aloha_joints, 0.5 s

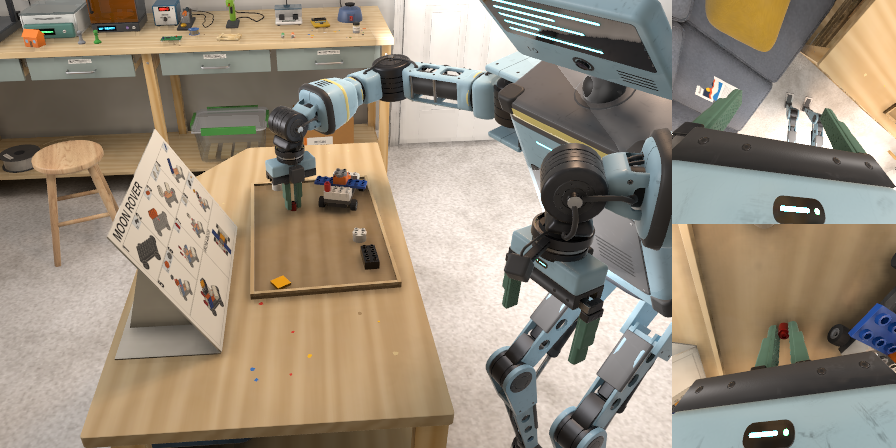R joints 107 73 -87 86 -92 82 -77, 493 -523 847, 0 1 -100, -100 1 0, 14. L joints -16 134 56 99 120 -88 43, 497 283 1080, 0 0 -100, 0 -100 0, 110. Torso joints 389. Camera 1013 703 1628, -39 -75 -54, -88 47 -2
[-0.282, 2.341, 0.980, 1.724, 2.091, -1.529, 0.750, 1.00, 1.874, 1.282, -1.519, 1.500, -1.608, 1.431, -1.338, 0.13, 0.389]

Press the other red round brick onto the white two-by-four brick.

[-0.281, 2.341, 0.980, 1.724, 2.091, -1.530, 0.751, 1.00, 2.041, 1.381, -1.501, 1.702, -1.567, 1.614, -1.115, 0.00, 0.388]
